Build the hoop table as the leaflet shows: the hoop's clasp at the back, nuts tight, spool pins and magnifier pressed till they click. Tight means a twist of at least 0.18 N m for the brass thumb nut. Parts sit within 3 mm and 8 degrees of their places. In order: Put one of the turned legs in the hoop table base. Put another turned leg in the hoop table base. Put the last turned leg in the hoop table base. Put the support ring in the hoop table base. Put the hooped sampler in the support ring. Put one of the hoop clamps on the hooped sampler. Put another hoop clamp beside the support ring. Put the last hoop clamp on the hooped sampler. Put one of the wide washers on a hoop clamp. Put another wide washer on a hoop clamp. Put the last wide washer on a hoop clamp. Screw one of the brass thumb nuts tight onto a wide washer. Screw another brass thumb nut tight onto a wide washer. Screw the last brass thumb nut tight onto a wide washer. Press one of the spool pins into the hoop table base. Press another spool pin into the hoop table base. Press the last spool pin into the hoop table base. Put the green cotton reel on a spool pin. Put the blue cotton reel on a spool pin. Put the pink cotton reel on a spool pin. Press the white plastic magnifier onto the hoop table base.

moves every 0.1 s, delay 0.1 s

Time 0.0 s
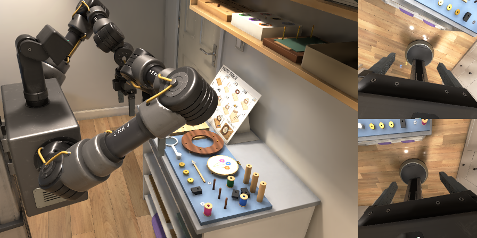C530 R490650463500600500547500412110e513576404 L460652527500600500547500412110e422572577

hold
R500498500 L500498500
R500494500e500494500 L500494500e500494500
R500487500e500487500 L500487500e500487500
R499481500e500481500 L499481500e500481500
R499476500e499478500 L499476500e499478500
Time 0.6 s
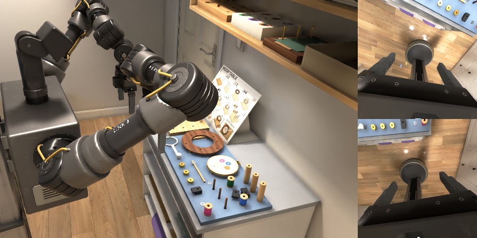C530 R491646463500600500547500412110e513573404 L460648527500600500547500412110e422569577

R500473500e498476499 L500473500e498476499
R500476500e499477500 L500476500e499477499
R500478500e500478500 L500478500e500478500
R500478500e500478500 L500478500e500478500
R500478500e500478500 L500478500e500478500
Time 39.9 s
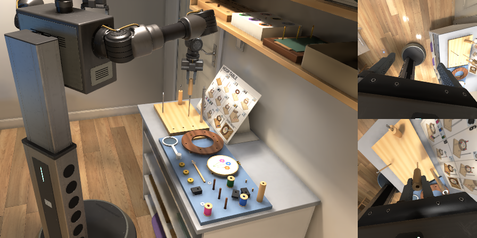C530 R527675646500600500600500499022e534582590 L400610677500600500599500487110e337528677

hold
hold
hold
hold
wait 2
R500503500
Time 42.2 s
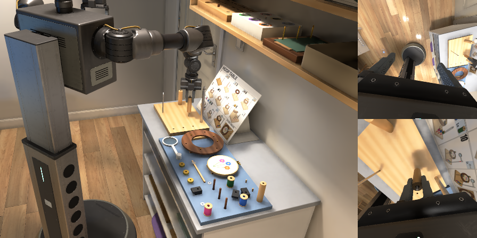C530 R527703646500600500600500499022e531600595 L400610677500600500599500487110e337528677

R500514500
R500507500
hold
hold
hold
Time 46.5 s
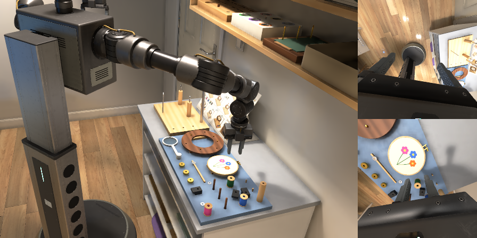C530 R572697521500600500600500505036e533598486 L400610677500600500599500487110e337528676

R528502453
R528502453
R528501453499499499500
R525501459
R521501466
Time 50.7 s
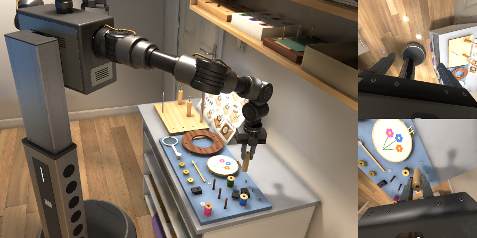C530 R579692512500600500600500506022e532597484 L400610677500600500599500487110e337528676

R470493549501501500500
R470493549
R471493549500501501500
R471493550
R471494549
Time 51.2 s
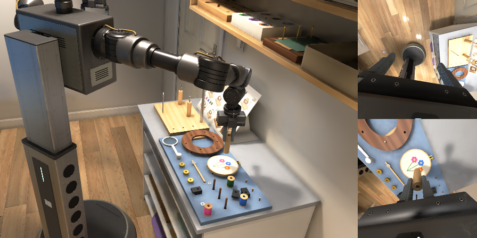C530 R563689537500600500600500504022e534596487 L400610677500600500599500487110e337528676

R471494549
R470493549500501500500
R471493548
R471493549e518497541
R471493549500501501500e516496546
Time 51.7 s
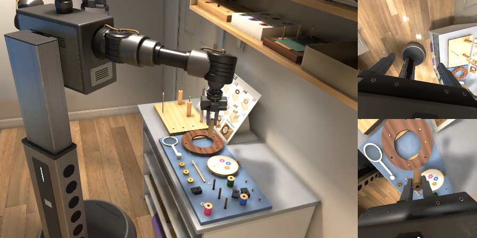C530 R547685562501600500600499503022e543597504 L400610677500600500599500487110e337528676

R471492549e515494550
R470493549e512489554
R471493549e509486558
R471493549501501500500e504483561
R471493548e500483560
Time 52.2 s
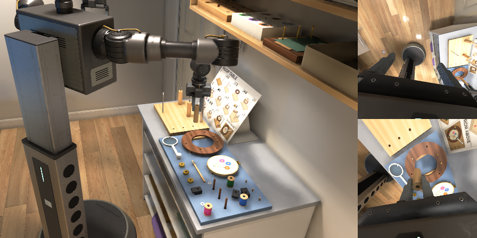C530 R531682588500600500600500502022e549592532 L400610677500600500599500487110e337528676

R471493548e496487560
R471493548
R471494549500501500500
R471494549
R471495549e481494556
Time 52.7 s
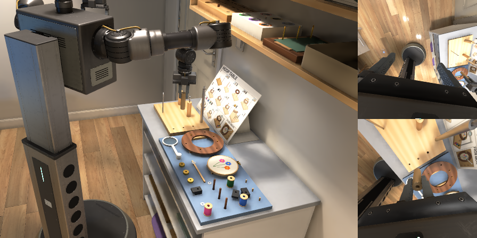C530 R515678613500600500600500500022e546586563 L400610677500600500599500487110e337528676

R471495549e477486554
R471495548e474485551
R471495548500501500500
R472495548
R475496542
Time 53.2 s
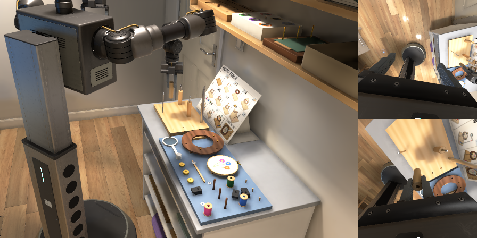C530 R500676638500600499600500499022e533582591 L400610677500600500599500487110e337528676

R479497535
R485498526501501501500
R490499518
R494499509501500500500
hold
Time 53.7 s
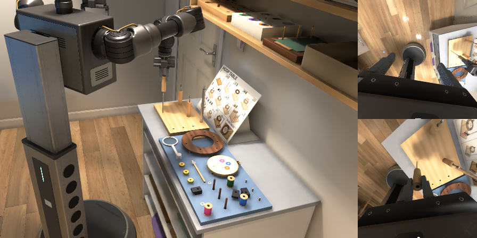C530 R490675653500600500600500498022e522582605 L400610677500600500599500487110e337528676

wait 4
R500500500
hold
hold
R501504500
R501508500
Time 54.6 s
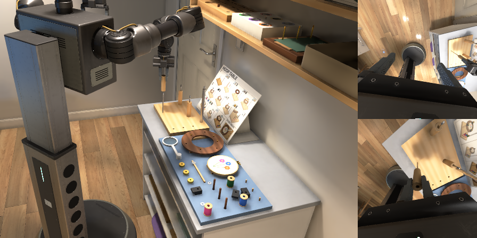C530 R490675653500600500600500499022e521582606 L400610677500600500599500487110e337528676

R501510500
R500508500
R500504500
Re500497500
R500500500
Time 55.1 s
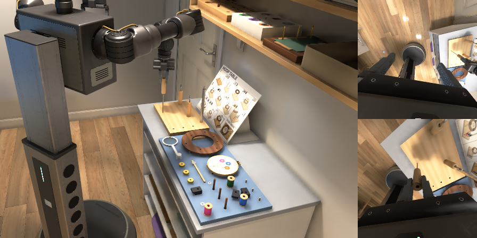C530 R491679653500600500600500499022e521585606 L400610677500600500599500487110e337528676

hold
hold
R500513500
R500526500
R500536500
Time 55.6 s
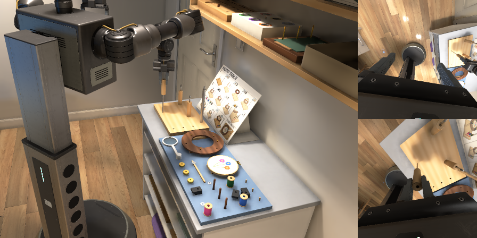C530 R490682653500600500600500499022e521586607 L399610677500600500599500487110e337528677

R501540500
R500540500
R500538499e495525504
R500532499e494520505
R500525500
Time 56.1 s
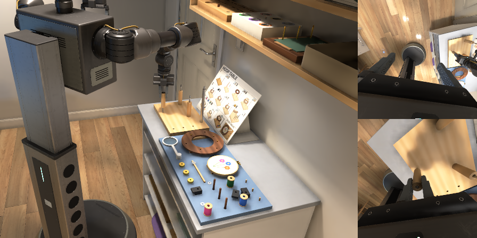C530 R491702653500600500600500499022e519600609 L400610677500600500599500487110e337528676

R500519500
R500513500
R500506500
hold
hold
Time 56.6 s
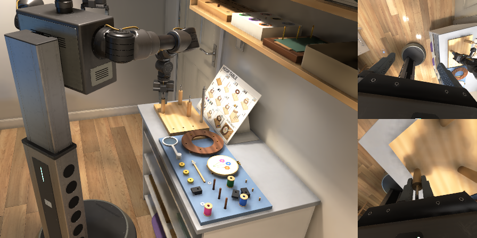C530 R491710653500600500600500499022e517606610 L400610677500600500599500487110e337528676

R500500500500500500519
hold
hold
hold
hold
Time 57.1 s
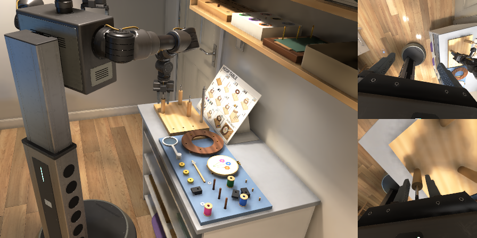C530 R491710653500600500600500499041e517606610 L400610677500600500599500487110e337528676

hold
R503489492500499500528
R507480482500498500500
R513486467500496500500
R517499454500494500500e529493468
R521505447500494500500
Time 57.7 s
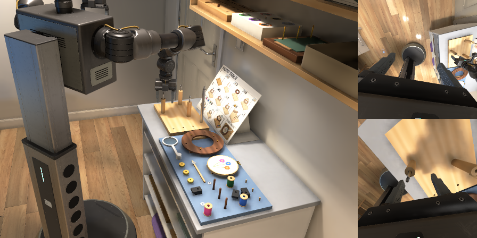C530 R494705644500600500600500503069e523602604 L399610677500600500599500487110e337528677

R521505449500494500500
R520506449499493501500
R520507448499493500500
R520506448500494500500e521499456
R520506448500494500500e520503450
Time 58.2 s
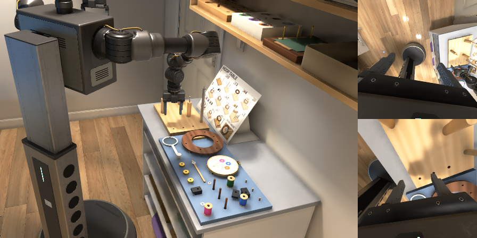C530 R506708617500600500599500515069e538602583 L400610677500600500599500487110e337528676

R520506448500494500500e518510443
R521507447499493500500e515509442
R521506448500493500500
R519506451500494500500e507505441
R516505456500495500500e503505445
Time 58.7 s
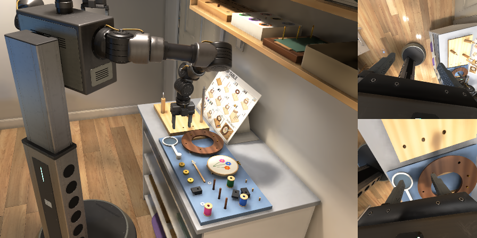C530 R517711590500600501596500527069e548604554 L400610677500600500599500487110e337528676

R514504464500496500500
R511503472500497500500
R508503480499497500500
R504501490
hold
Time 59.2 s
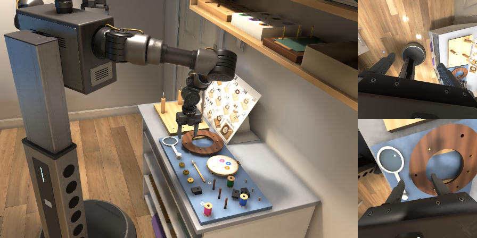C530 R524713574500600500594500533069e549605533 L400610677500600500599500487110e337528677

hold
hold
hold
hold
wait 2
R500510501
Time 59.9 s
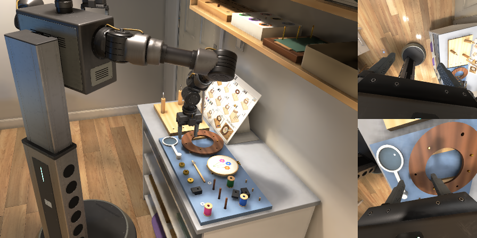C530 R524713574500600500594500533069e549605532 L400610677500600500599500487110e337528677

R501519502501501500500
R501523501
R501522500
R500518499
R499513500
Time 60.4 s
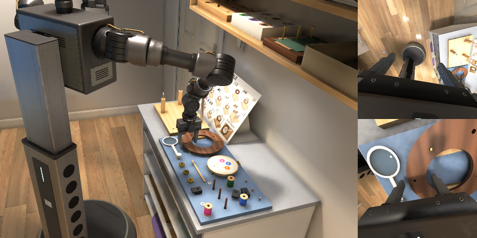C530 R524723574500600500595500532069e548610535 L400610677500600500599500487110e337528677

hold
R500502500
hold
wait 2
R500499500500500500460
R500499500500500500460
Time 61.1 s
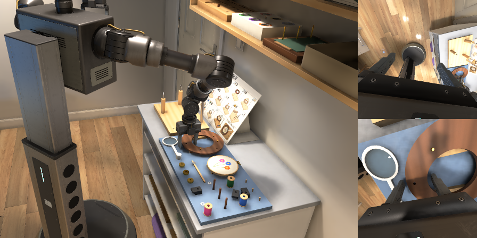C530 R524725574500600501595500532069e548613535 L400610677500600500599500487110e337528677

R499500500500500500460
R499500500500500500460
R500500500500500500490
R500500500500500500490
R500500500500500500490
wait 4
R497486502
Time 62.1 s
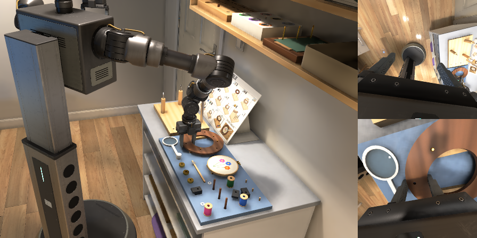C530 R524725574500600501595500532049e548612535 L400610677500600500599500487110e337528677

R493472507e503484503
R484466517
R475467526
R469468531
R467470533
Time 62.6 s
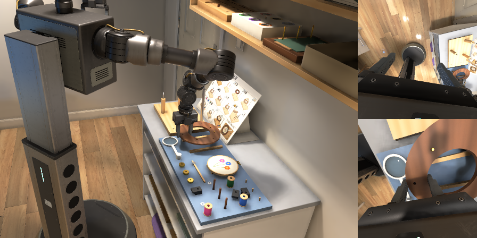C530 R518713580500600501595500532049e549607541 L400610677500600500599500487110e337528676

R467471534e495486554
R468472534
R469472536
R471474537
R475475541
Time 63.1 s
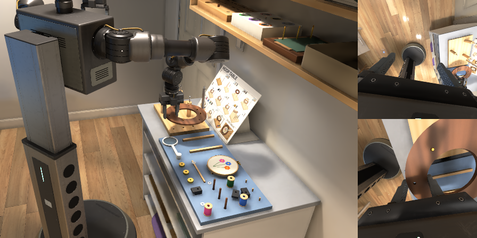C530 R501698598500600501595500532049e545600567 L400610677500600500599500487110e337528676

R478477545
R484481548e478482543
R489484551
R496489553
R501493553
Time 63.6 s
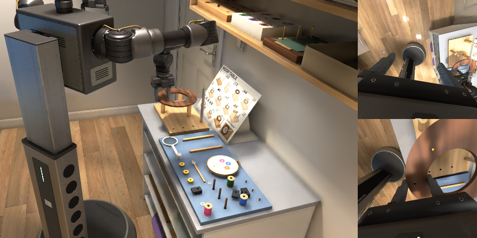C530 R490687621500600500595500532049e535591590 L400610677500600500599500487110e337528677

R505496553
R506498551500499499500
R506505544
R505511534501500499500e481506520
R503515520
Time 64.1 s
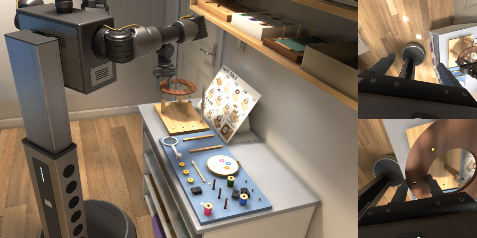C530 R491686648499600499594501533049e524591604 L400610677500600500599500487110e337528677

R502515510
R501510502
hold
hold
hold
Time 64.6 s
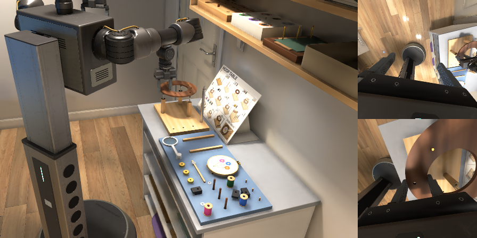C530 R492691654500600500594500533049e520594607 L400610677500600500599500487110e337529676

hold
hold
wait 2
R501504501
R501508501
R500510500
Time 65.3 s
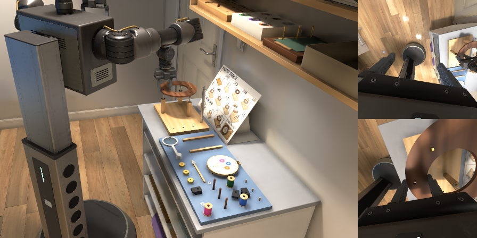C530 R492692654500600500594500533049e520595608 L400610677500600500599500487110e337529676

R500508500
R500504500
hold
hold
R500510500
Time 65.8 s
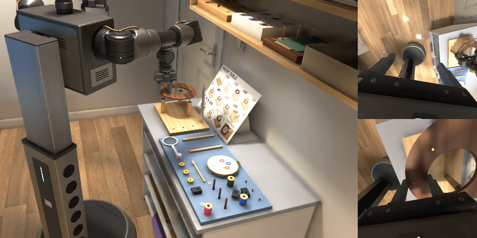C530 R492696654500600500594500533049e520597608 L400610677500600500599500487110e337529676

R500520500
R500521500
R500515500
R500508500
hold
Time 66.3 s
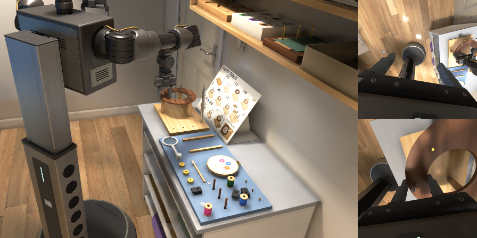C530 R492703654500600500595500533049e519603608 L400610677500600500599500487110e337529676

hold
hold
R500501500500501500517
hold
hold
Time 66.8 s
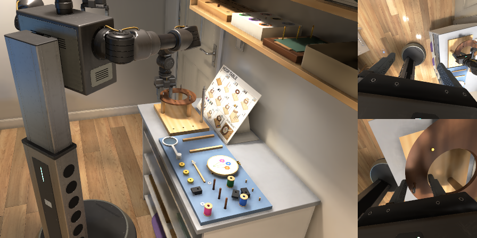C530 R492704654500600500595500532062e519603609 L400610677500600500599500487110e337529676

hold
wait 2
R502485497500499500500
R506472492500497500500e510476492
R517475478499491500500
R527489463498486499500
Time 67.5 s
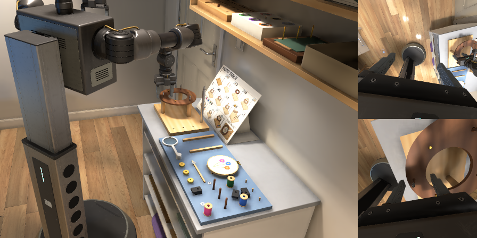C530 R493698653500600500594500534066e521599607 L400610678500600500599500487110e337528676

R535499454498484499500
R536502454498483500500
R536504454498483499500e526492462
R535505454498483499500
R534505455498483499500
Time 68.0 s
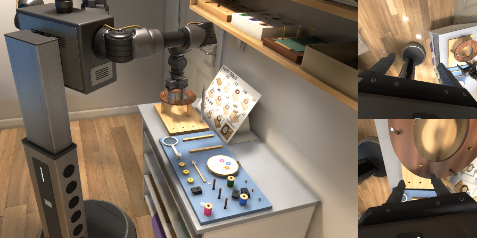C530 R511696631502600498581500559066e535594589 L400610677500600500599500487110e337528677

R534505454498483499500
R534507453499483498500e519506452
R534508453499483498500e516509449 Le500501500
R535508453498483498500e513512447
R535507455498483498500
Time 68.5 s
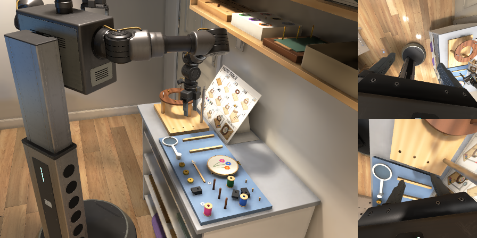C530 R529700607505600497559500581066e546595565 L400610677500600500599500487110e337528676

R533508455499483498500
R533508454499482498500
R534508453499482498500e500506448
R534508454499483498500e497508449
R534509454500483498500e495503450
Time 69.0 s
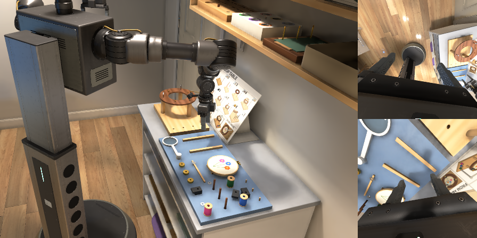C530 R547704584510599497530500595066e550598538 L400610677500600500599500487110e337529676

R534509454500483498500e493501455
R533508455500483497500e490505455
R533507455500483497500
R533508455500483497500
R533508456500483498500
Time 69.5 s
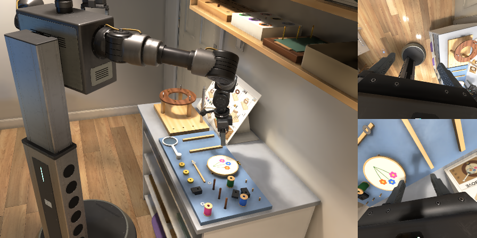C530 R566708560514599500500500600066e546600514 L400610677500600500599500487110e337528677

R529507461500484498500
R524506467500487498500
R518504475500490498500
R513502483500493499500
R507501492
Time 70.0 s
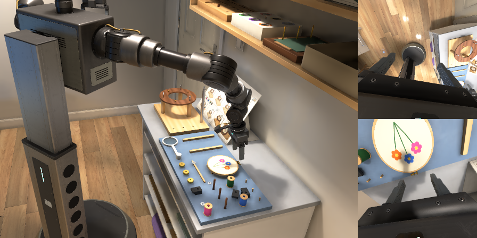C530 R580712541516599504474500597066e542601503 L400610677500600500599500487110e337528677

hold
R500500500
hold
hold
R500499500500500500469
hold
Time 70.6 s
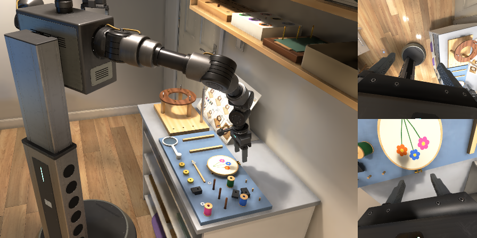C530 R582712539516599504472500596066e542601502 L400610677500600500599500487110e337528677

R500500500
hold
hold
hold
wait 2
R501506504501497500500
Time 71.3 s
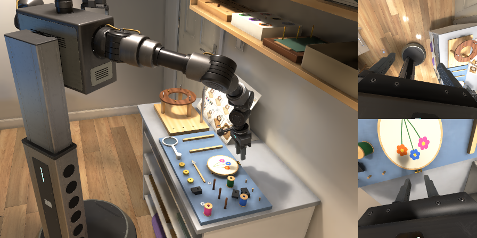C530 R582712539516599504472500596035e542601502 L400610677500600500599500487110e337528677

R503512506501494500500
R502518504
R501521502
R500519500
R499514500
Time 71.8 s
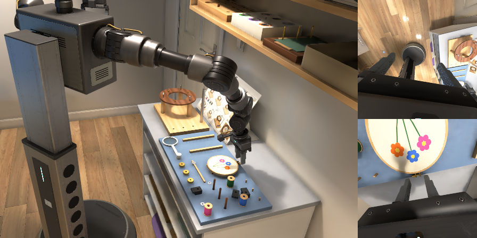C530 R583721541516599506467500594035e544604507 L400610677500600500599500487110e337528677

R499507500
hold
hold
R500500499500500499465
hold
R499500500500500500500
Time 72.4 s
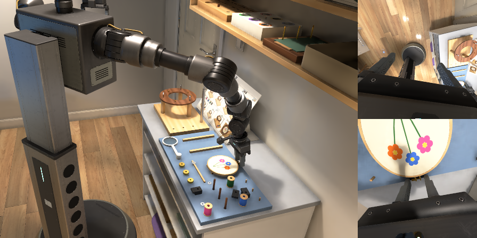C530 R583723541517598506467500594035e544606509 L400610677500600500599500487110e337528677

hold
R500500500
hold
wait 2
R497486504
R493473510
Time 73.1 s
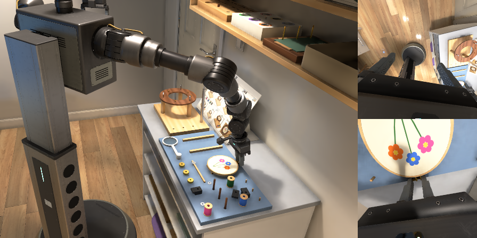C530 R583723541517598506467500594022e544606509 L400610677500600500599500487110e337528677

R484471522
R474476533
R470481541
R469483543
R468484543
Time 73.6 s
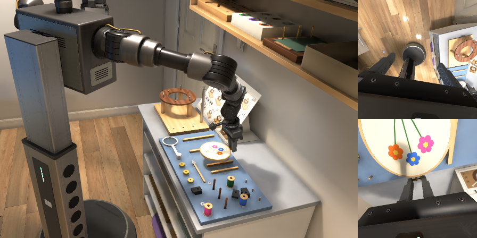C530 R573711553517598506467500594022e544601506 L399610677500600500599500487110e337528677

R468484543
R468484542
R468484543e510495536
R469484542
R469483543
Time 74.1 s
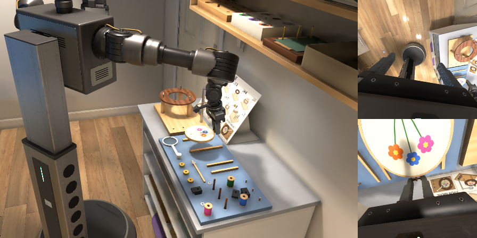C530 R556703575517598507467499594022e547600520 L400610677500600500599500487110e337528677

R468484542
R468484542
R469483543
R469484543
R472485545e495490555
